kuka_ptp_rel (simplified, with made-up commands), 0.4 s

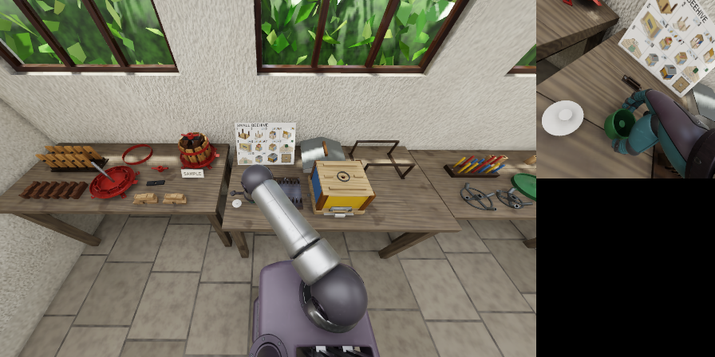R joints -32 87 -7 67 67 -14 -36, 622 254 796, 0 1 -100, 100 -1 0, 61, tips 15 9 124, 24 87 126, 6 84 125, -10 40 66, -21 39 60. Torso joints 881. Base. Head 0 52. Camera 18 156 1759, 61 0 -79, 0 -100 0

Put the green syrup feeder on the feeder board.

GRIP(51.8)
SET_thumb({thumb_x 0.1, thumb_y 2.3, thumb_z 0.0})
SET_index({index_x 0.0, index_y -4.3, index_z 0.0})
SET_middle({middle_x 0.0, middle_y -5.2, middle_z 0.1})
